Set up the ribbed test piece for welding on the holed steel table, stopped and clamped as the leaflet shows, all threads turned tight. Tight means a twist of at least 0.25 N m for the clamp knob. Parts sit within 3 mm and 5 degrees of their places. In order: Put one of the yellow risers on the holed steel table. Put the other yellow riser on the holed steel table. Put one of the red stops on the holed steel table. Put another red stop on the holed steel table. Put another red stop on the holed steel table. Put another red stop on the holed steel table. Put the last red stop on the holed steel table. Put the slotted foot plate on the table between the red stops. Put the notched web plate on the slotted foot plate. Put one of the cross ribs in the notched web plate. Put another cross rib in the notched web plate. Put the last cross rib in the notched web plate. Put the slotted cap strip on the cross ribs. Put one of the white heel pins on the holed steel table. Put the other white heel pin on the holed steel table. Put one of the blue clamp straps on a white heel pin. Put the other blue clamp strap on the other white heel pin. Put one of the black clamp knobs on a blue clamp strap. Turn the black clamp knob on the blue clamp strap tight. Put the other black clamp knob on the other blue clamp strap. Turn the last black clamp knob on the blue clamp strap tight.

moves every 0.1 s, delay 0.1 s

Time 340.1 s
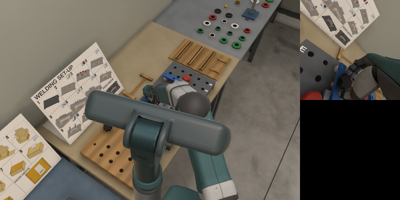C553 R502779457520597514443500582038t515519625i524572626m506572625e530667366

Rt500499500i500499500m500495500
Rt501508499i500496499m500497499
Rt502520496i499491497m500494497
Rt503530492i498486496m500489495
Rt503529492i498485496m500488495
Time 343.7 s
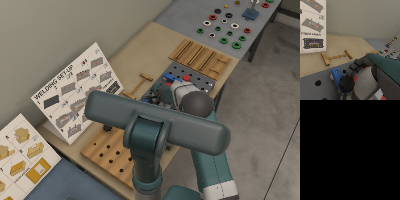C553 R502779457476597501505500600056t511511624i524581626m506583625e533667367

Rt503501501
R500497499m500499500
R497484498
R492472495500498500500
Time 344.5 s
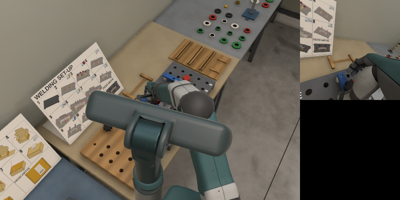C553 R491772451481598499491500600055t515512625i524582626m507582625e527662361

R449507472501482494500
R449507471501481494500
R448507471502481494500
R449507471503482495500
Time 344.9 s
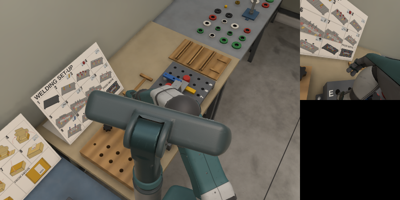C553 R474775441490599497468500595055t515512625i524582626m507582625e520663359

R451507472503483495500
R455507474502484496500
R467511481502488497500
R479513488501493498500
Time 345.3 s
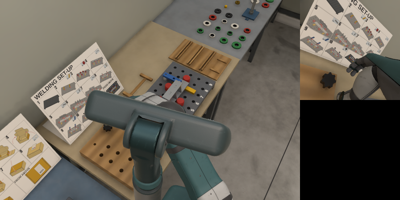C553 R452778429499600499444500583055t515512625i524582626m507582625e509666355

R491511494500497499500
R496505497
hold
hold
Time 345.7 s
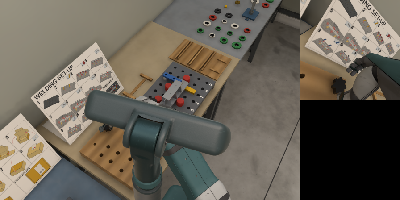C553 R449782427500600500440500580055t515512625i524582626m507582625e507668356

R500500500
hold
R500502500
R501509499
R501517499
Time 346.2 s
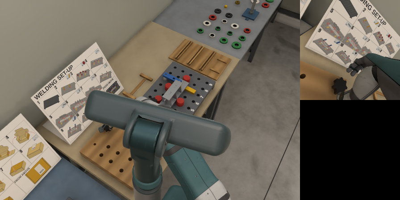C553 R449784427500600500440500580055t515512625i524582626m507582625e507669356

R501520499
R501517500
R501510499
hold
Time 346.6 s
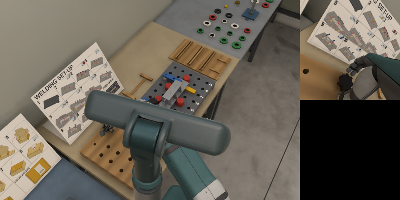C553 R449790427500600499440501580055t515512625i524582626m507582625e506673358

hold
Rt500505500i500495500m500495500
hold
Ri500495500m500495500
Rt500504500i500494500m500495500
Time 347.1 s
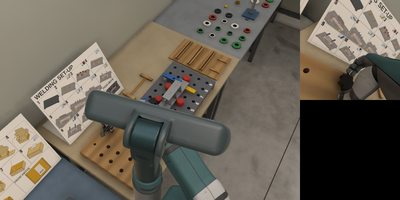C553 R449790427500600500440500580047t515516625i524577626m507577625e505673358

Rt500504500i500494500m500495500
Rt500504500i500494500m500495500
Rt500505500i500494500m500495500
Rt500501500i500494500m500495500
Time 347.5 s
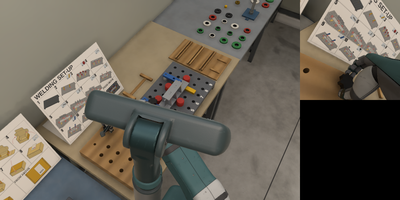C553 R449790427500600500440500580037t515519625i524571626m507572625e505673358

Rt500504499i499497499m500499499
Rt501513497i499495498m500496498
Rt502521495i498492497m499493497
Rt502522494i499490497m499491497
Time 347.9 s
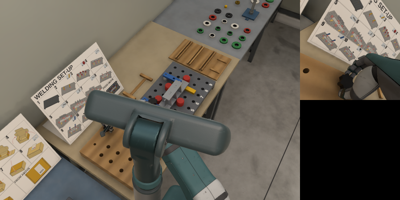C553 R449790427500600500440500580035t515520624i524570625m507571625e505673358

R500497500t502521495i499488497m500490497
R500486500m500490497
R500472500
R500460499
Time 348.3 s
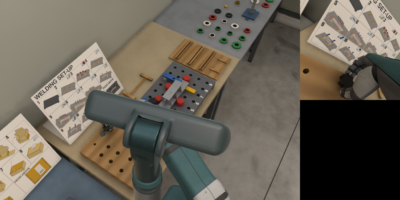C553 R449789427500600499440501580033t515522624i525570625m506570625e506672357

R500457496
R499464484500498500500
R498476471500496500500
R498491464500495500500
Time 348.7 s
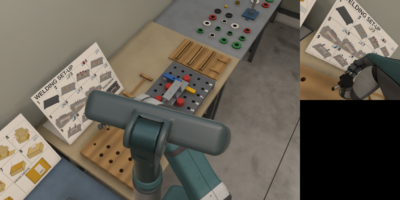C553 R449772423500600500439500579033t515522624i525569625m506570625e510659349

R497502466500496500500
R498507474499497500500
R498506482499498500500
R499504490
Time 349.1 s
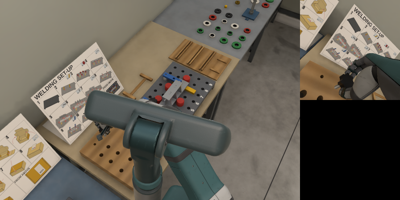C553 R448772411500600500435500576033t515522624i525569625m506570625e509655345

R500502496500499500500
R499500499
hold
hold
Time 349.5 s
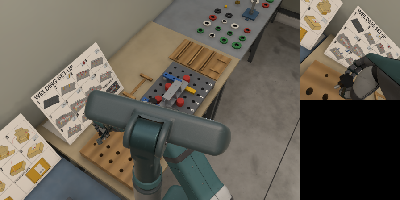C553 R448773409500600500434500575033t515522624i525569625m506570625e509655345

hold
B502500500
B506500500
B512500501
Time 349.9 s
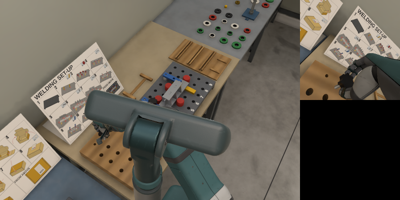C553 R448773409500600500434500575033t515522624i525569625m506570625e509655345

B519500502
B527500503
B534500504
B540500505
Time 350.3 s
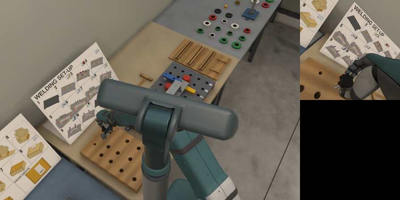C553 R452773416500600500434500575033t515522624i525569625m506570625e513655351

B545500506
B551500507
B556500507
B560500508
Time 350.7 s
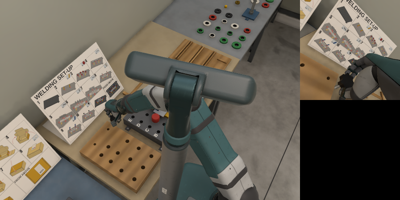C553 R461773433500600500432500574033t515522624i525569625m506570625e525655370

B564501509
B569501510
B572501508
B574500507
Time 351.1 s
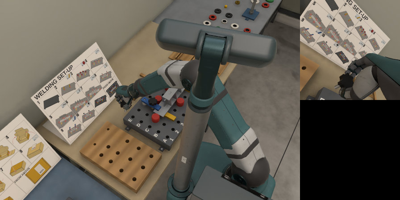C553 R473773454500600500430500572033t515522624i525569625m506570625e537655393

B575501509
B577501510
B577501510
B577501508
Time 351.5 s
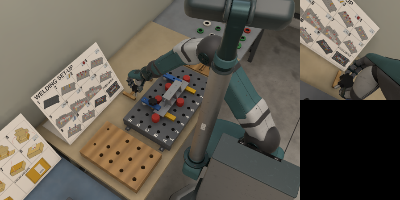C553 R484773475500600500429500570033t515522624i525569625m506570625e548655413

B576501509
B575501509
B572501509
B570500508
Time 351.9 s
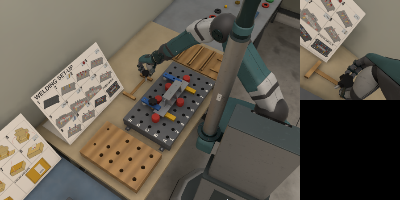C553 R495773500500600500427500568033t515522624i525569625m506570625e561655439

B567500507
B563500508
B558501509
B553500507
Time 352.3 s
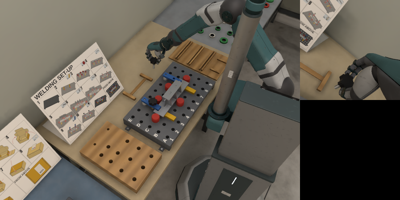C553 R505773522500600500425500566033t515522624i525569625m506570625e573655463

B548500506
B543500505
B537500506
B530500504
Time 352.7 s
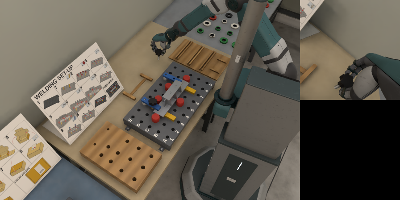C553 R512773539500600500424500565033t515522624i525569625m506570625e582655484

B524500503
B517500502
B510500501
hold
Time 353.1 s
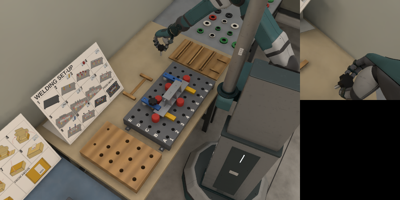C553 R515773545500600500424500564033t515522624i525569625m506570625e585655490

hold
hold
hold
R505497487500498500500
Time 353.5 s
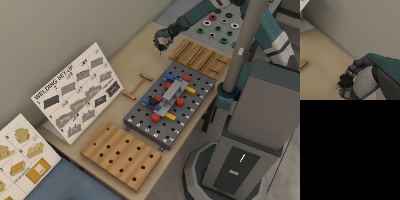C553 R515773545500600500424500564033t515522624i525569625m506570625e585655491

R510495472500497500500
R514492460500496500500
R516492456500495500500
R516492454500494499500
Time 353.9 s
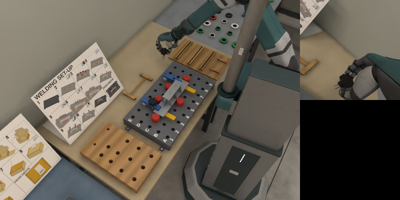C553 R520770531499600500420499560033t515522624i525569625m506570625e589648484

R515492453500493499500
R515492452499493499500
R516492453499493499500
R515493456499493499500
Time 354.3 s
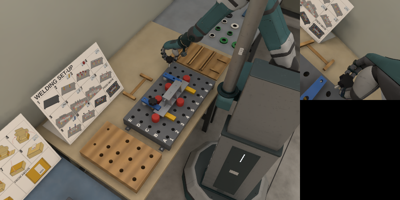C553 R526767514500600501415500553033t515522624i525569625m506570625e593642477

R512494460499494500500t503521495i497488497
R508501470499495500500
R505508482
R502509491
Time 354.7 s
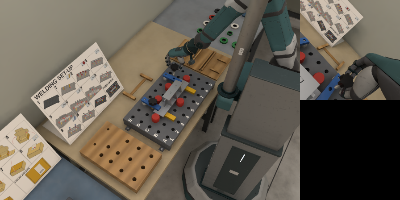C553 R531767500500600500411500546033t516522624i523570625m506570625e596638469

hold
R500501499500499500500
hold
hold
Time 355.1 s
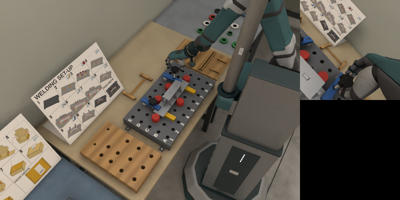C553 R531768499501600500411500545033t516522624i523570625m506570625e596638469

hold
hold
R500500499499501500500
R499501499t501521495
R499503499
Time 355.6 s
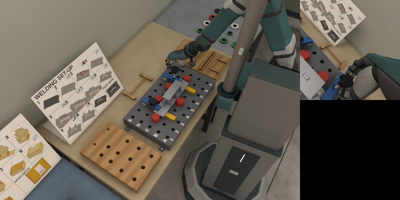C553 R531768499501600500411501546033t516522624i523570625m506570625e596638469

R500505500
R501506500
R500506500
R500506500
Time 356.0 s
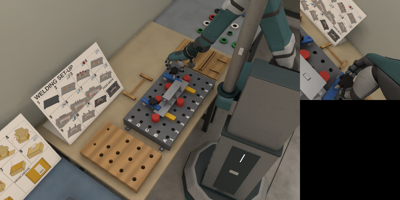C553 R530770499501600499411501546033t515522624i523569625m506570625e594639470

R500506499
R501506499
R501505500
R500505500
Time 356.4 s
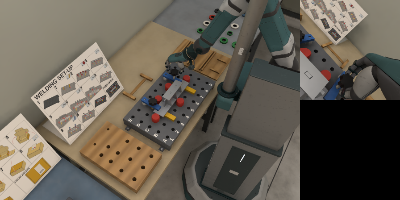C553 R530773498501600499411501546033t515522624i523569625m506570625e592641471

R500506500
R500506500
R500506500
R500505500
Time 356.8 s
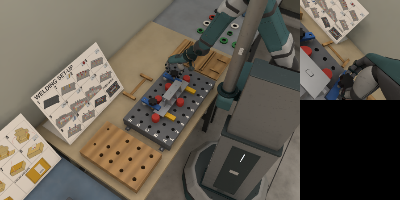C553 R530775498501600499411501546033t515522624i523569625m506570625e590642472

R500506500
R501506500
R501506500
R500504500
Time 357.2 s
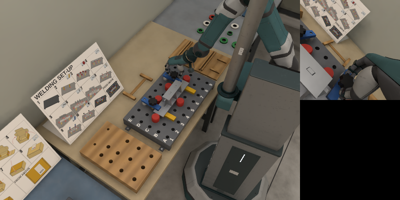C553 R530778499501600499411501546033t515522624i523569625m506570625e588644473

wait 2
Rt500512498i499494499m500495499
Rt500501500i500499500m500499500
Rt500498500i500502500m500502500
Rt500496500i500504500m500504500
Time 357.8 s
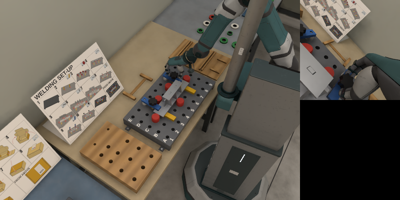C553 R530779499500600499411501546036t515520624i523570625m506571625e587644473

Rt500492500i500510500m500510500
Rt500488500i500514500m500514500
Rt500492500i500511500m500510500
Ri500505500
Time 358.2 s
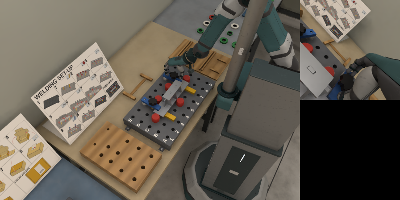C553 R530779499501600499411501546056t515511625i523582625m506582625e587645474

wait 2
R498500501500500501500
R493500505
R488500504501499501500
R485500497500497500500
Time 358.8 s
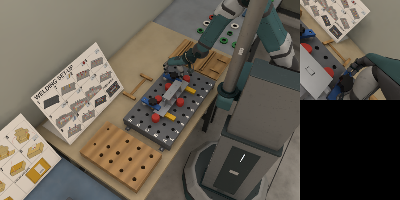C553 R529779500500600500411500546060t515509624i523584625m506584625e586645474

R483499492500497500500
R481499495500497501500t502505500
R481499502
R482499509500500501500t501511500
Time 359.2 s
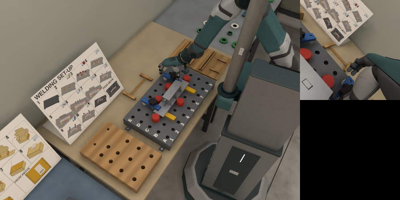C553 R522779498500600500410500543068t517501624i523584625m506584625e584647473

R486499515500502501500t497513500
R493499519500503500500t493514500
R501500519500503500500t491510500
R510501516500503500500t488502500
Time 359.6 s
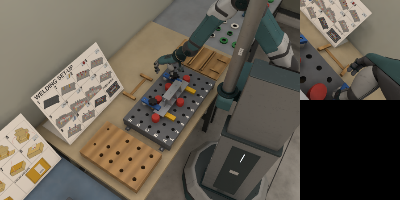C553 R518779504500600500411500546053t525517624i523584625m506584625e583649476

R516501510501503500500t486496500
R519502504501502500500t487492500
R520502497500501500500t490488501
R518501491500500500500t496487501
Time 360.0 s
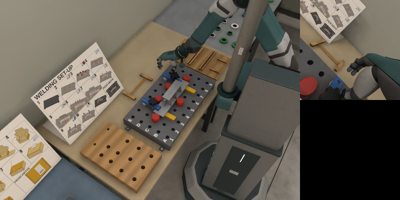C553 R522779508499600500413499549048t512521623i523584625m506584625e585648477

R512500486500498500500t500489500
R505500482500497500500t503492500
R498500482500496500500t505495500
R491500483500496500500t506499501
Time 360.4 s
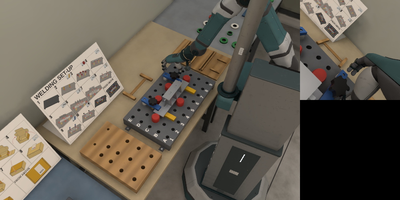C553 R527779502499600500412499547063t508506624i523584625m506584625e586646475

R486500487500496500500t507502501
R482500493500497500500t507505501
R481500501t506508500
R483500509t503511500
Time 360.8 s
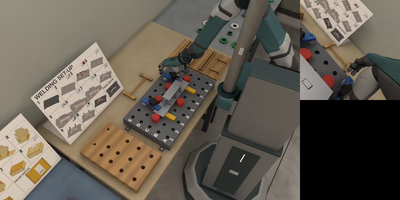C553 R522779498500600500409500542069t516500624i523584625m506584625e583647473

R487499515500502500500t500513500
R493499519500503500500t495514500
R500500520500503500500t489512500
R510501517500504500500t486505500
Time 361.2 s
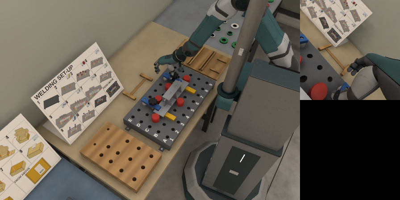C553 R518779504500600500411500546055t528515624i523584625m506584625e583649476

R516501511500503500500t486498500
R519501504501502500500t488492501
R520502497t492488501
R518502491t496486501
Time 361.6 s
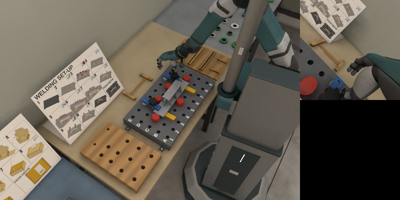C553 R522779508500600500413500549047t513522623i523584625m506584625e585648477

R513501486500499500500t501486500
R506500482500497500500t503490500
R499500481500496500500t506493500
R491500483500496500500t506497500
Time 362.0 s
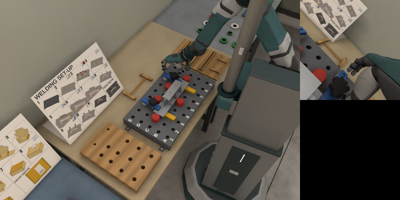C553 R528779503499600500412499548062t508507624i523584625m506584625e586646475

R486500488500496500500t506500501
R483500494500497500500t505503501
R482500501t504505501
R483500508t503509501
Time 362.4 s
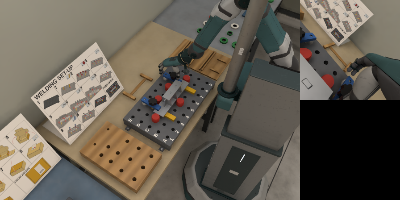C553 R523779498500600500409500542070t514499624i523584625m506584625e584647473

R486500514500502500500t500512501
R492500519500503500500t496515500
R500500521500504500500t490516500
R509501519500504500500t485511500
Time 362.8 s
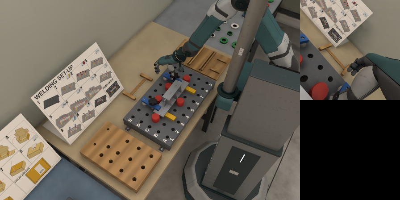C553 R518779503500600500411500546059t531510624i523584625m506584625e583649476

R516501512501503500500t484501500
R520501504501502500500t486495500
R520502496t490490500
R517502490t494487500
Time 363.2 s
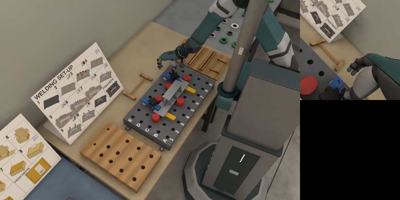C553 R524779508500600500413500550047t511522623i523584625m506584625e585647477

R513501486500498500500t499487501
R506500482500497500500t502489501
R501500484500497500500t505493501
R499500491t506496500
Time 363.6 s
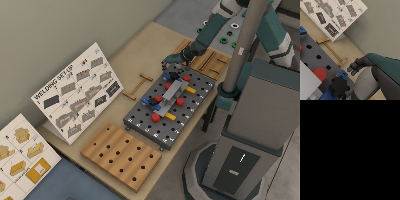C553 R528779502500600500412499547062t507507624i523584625m506584625e586646475

Rt507499500
Rt505502500
Rt503504500
Rt502505500
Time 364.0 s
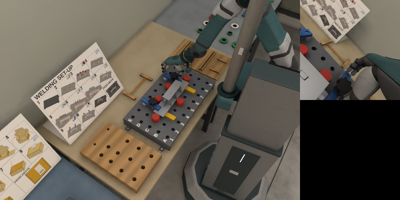C553 R527779501500600500411500546064t514505624i523584625m506584625e586646475

R501499498
R499499496500499500500t503505501
R492499492500497500500t503505501
R485500491500496500500t502505501
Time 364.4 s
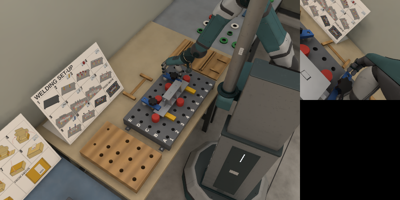C553 R527779499500600500411500545063t515507624i523584625m506584625e586646474

R481500494500497500500t502506500
R480500501t501508500
R482500509
R487499515500502501500t497509500
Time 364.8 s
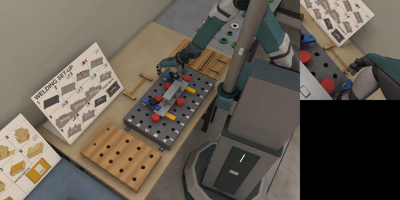C553 R520779498500600500409500542063t522506625i523584625m506584625e583648473

R494499519500503501500t493509500
R502500519500503500500
R510501517500503500500t489500500
R516501511500503500500t488495499
